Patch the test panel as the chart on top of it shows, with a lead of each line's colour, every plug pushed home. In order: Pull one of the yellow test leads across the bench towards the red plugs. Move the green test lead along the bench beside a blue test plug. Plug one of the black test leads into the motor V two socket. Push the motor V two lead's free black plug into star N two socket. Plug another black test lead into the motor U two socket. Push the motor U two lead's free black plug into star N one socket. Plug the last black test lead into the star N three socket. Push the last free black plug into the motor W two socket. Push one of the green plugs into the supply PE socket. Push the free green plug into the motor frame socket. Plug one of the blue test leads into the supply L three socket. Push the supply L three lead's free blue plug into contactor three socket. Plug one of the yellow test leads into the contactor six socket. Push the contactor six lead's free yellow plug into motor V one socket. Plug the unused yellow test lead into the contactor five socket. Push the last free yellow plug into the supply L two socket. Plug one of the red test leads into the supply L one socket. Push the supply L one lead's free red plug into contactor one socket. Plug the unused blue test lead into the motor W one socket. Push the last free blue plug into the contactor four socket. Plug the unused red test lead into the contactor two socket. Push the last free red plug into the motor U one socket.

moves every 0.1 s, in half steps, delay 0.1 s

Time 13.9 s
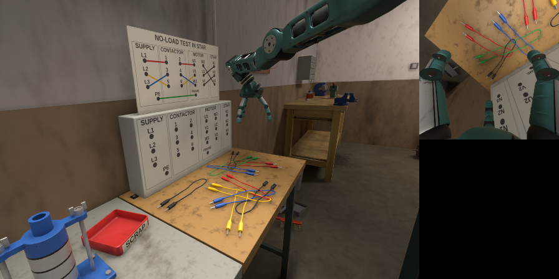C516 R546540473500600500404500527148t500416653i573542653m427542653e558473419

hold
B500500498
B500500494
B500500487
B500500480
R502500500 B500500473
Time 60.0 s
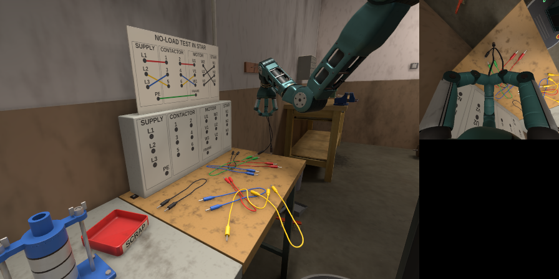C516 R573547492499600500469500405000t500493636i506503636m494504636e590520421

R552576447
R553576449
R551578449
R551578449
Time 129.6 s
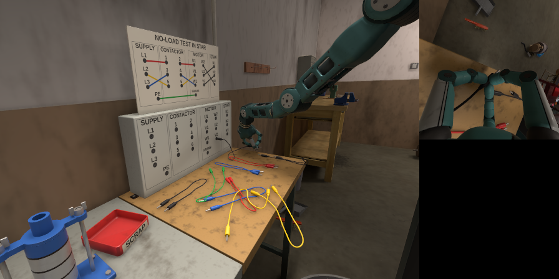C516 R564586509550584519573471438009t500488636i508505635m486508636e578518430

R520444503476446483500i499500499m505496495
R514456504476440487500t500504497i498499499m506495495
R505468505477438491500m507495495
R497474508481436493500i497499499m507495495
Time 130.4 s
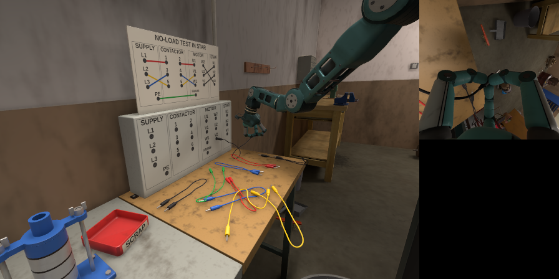C516 R564571511535586538587455521008t500487636i507504635m486508636e584519433

R465482505496434512500m507494494
R461480505498436514500m507494494
R458478500500436516500m507494494
R454476498502436518500m507494494
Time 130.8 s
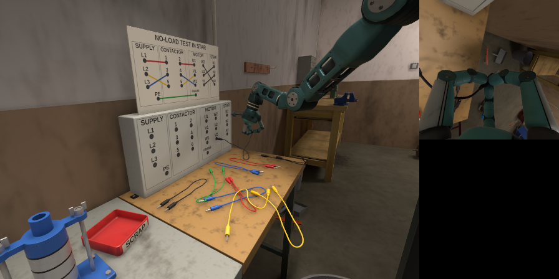C516 R555567513508588546571462559008t500488636i507504635m486508636e586518435

R450476493505436521500m507494494
R448472493507438523500m507494494
R445468490509440525500m507494494
R441466490509442525500m507494494
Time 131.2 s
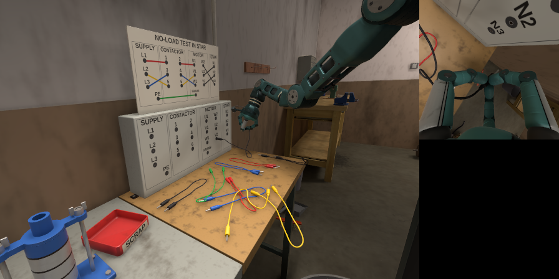C516 R544562511474585546544468584008t500488636i507504635m486508636e588516437

R444474494509452523500t500504497i501501501m506494494
R449484501506466517500t500503497m505495495
R465494503503480508500i502501501m505495495
Rm506495495
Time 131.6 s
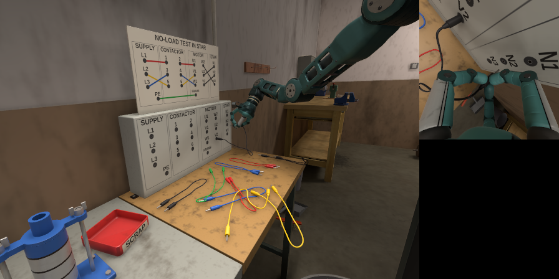C516 R532557510449577538521468592009t500487636i508505635m486508636e587510442

Rm505495495
Rm505495495
Rt500503498m505495495
Ri499500500m505495496
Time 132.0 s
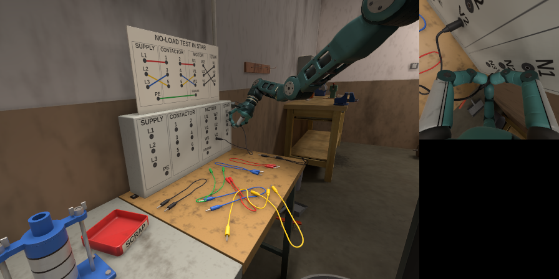C516 R532557511448577537519468593009t500487635i510505636m486508636e586508443

Rm505495496
Rm505495496
Rm505495496
Rm505495496
R498500502506496501500m505495496
R494498501514486500500m505495496
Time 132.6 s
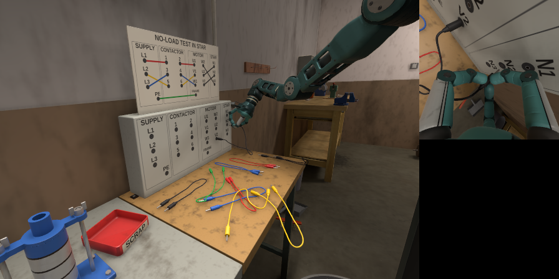C516 R532557511448577537520468593009t500487635i509505636m486508636e586508443

R494498501516484498500m505495496
R494500501510490497500m505495496
R495500503m505495496
R495500503m505495496
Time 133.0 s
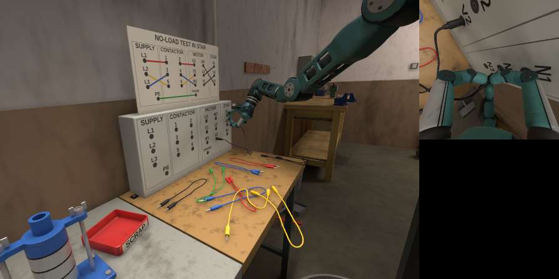C516 R530557511446574540511460591009t500487635i509505636m486508636e585509442

R495500503m505495496
R495500503m505495496
R495498503m505495496
Rm505495496
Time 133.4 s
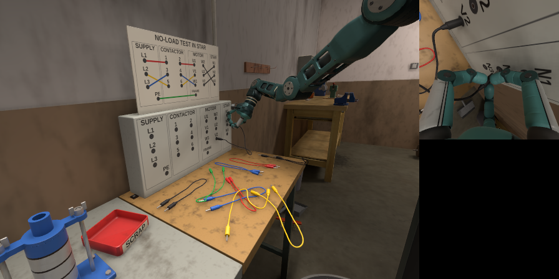C516 R530557512446574540511460591009t500487635i509505636m486508636e585508443

Rm505495496
Rm505495496
Rm505495496
Rm505495496
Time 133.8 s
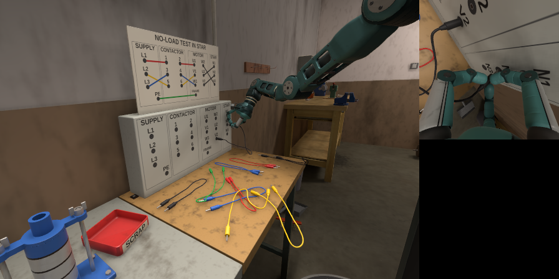C516 R529557512446574540511460591009t500487635i509505636m487508636e585508443

Rm505495496
Rm505495496
Rm505495496
Rm505495496
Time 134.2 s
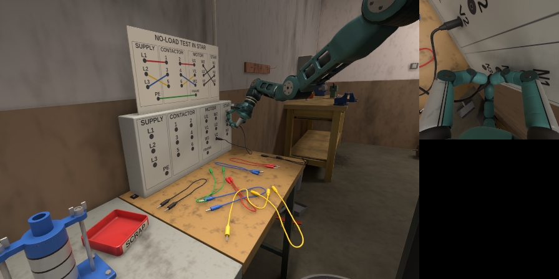C516 R529556512446574540512460591009t500487635i509505636m487508636e585508443

R500500500m505495496
R502498498m505495496
R503498496m505495496
R502496498m505495496
Ri499499499m505495496
